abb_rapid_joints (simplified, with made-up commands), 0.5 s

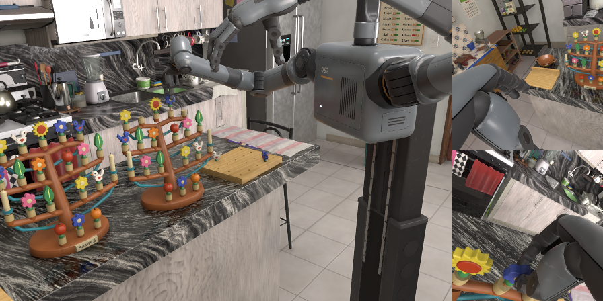R joints 10 66 7 104 25 -112 84, 475 -602 392, 3 -7 -100, 4 -100 7, 2, tips 16 32 123, 24 56 125, 6 44 67, -13 41 59. L joints 78 100 -40 106 119 -73 27, 531 278 641, -3 -34 -94, -96 26 -7, 96, tips 17 13 122, 29 -106 123, 6 -107 125, -18 -107 121. Torso joints 885. Base. Camera 836 969 743, -33 -88 -35, -93 36 -3
T_ROB_R: MoveAbsJ [10.1,65.9,7.3,103.8,25.3,-112.3,84.2], v10, fine, tool0;
T_ROB_R: g_MoveTo 1.8;
T_ROB_R: Set_thumb [16.4,31.8,123.4];
T_ROB_R: Set_index [24.3,56.4,125.0];
T_ROB_R: Set_middle [5.6,43.8,66.8];
T_ROB_R: Set_ring [-13.4,41.4,59.3];
T_ROB_L: MoveAbsJ [78.1,99.9,-39.8,106.1,119.3,-73.4,27.0], v10, fine, tool0;
T_ROB_L: g_MoveTo 96.0;
T_ROB_L: Set_thumb [16.9,12.7,122.0];
T_ROB_L: Set_index [29.1,-106.0,123.5];
T_ROB_L: Set_middle [5.6,-106.9,124.6];
T_ROB_L: Set_ring [-18.0,-107.0,121.0];
Set_torso [885.0];
Set_base [0.0,0.0,0.0];

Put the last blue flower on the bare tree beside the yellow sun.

T_ROB_R: MoveAbsJ [8.7,64.8,6.9,104.1,24.3,-111.0,85.0], v40, fine, tool0;
T_ROB_R: g_MoveTo 0.0;
T_ROB_R: Set_thumb [18.2,38.3,121.7];
T_ROB_R: Set_index [24.3,50.4,123.0];
T_ROB_R: Set_middle [5.6,43.8,66.7];
T_ROB_R: Set_ring [-13.2,41.2,59.5];
